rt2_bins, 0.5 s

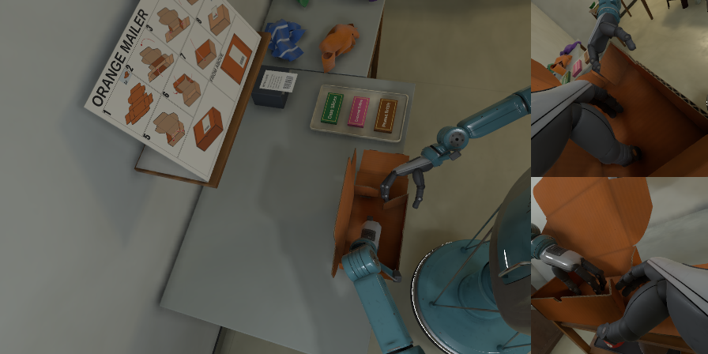R 369 -97 820, -2 91 -42, 100 3 0, 61, tips 15 9 124, 22 85 125, 4 84 125. L 432 35 797, 1 0 -100, -3 100 0, 62, tips 15 -10 124, 21 -86 126, 4 -88 125. Base. Camera 437 335 1906, 28 -35 -89, -94 -28 -18

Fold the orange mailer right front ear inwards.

0 126 133 127 128 128 128 131 128 137 128 128 128 128 128 120 128 128 128 128 128 128 128 74 128 128 128 128 128 128 128 128 128 128 128 128
